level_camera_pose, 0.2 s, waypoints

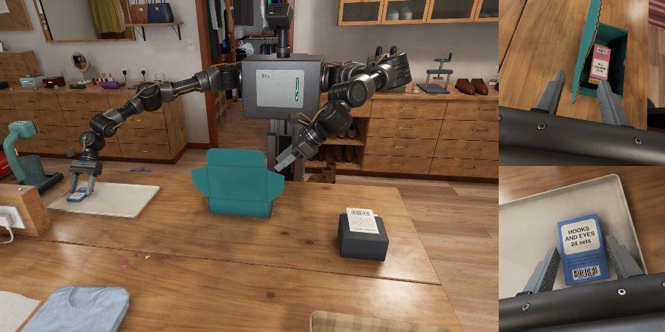R -683 616 1016, -12 74 -66, -98 0 18, 62. L 79 421 829, -69 71 14, 17 -3 98, 44. Base. Camera 638, -2 46 89, 100 3 0
R329654504488574434402500518062 L520605457431571514517497598044 B500500500

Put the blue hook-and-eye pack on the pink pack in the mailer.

R329654504488574434402500519056
